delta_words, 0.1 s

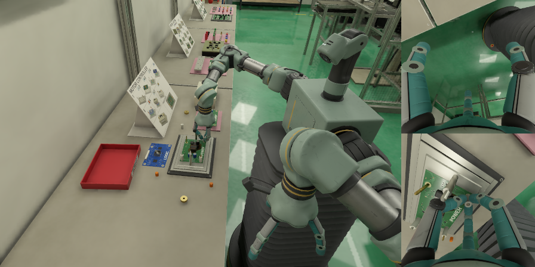R 28 766 969, 0 100 0, 99 0 -11, 7, tips 0 -11 146, 10 4 146, -10 7 146. L 183 512 311, 0 100 0, -7 0 100, 142, tips 0 82 147, 71 -41 147, -71 -41 147. Base. Camera 823, 1 61 79, 100 -1 0

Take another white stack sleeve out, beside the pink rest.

R up 20 near 1 tipaway 0 close 7t500513493i482492489m516490489 L right 0 tipaway 0 B500500500
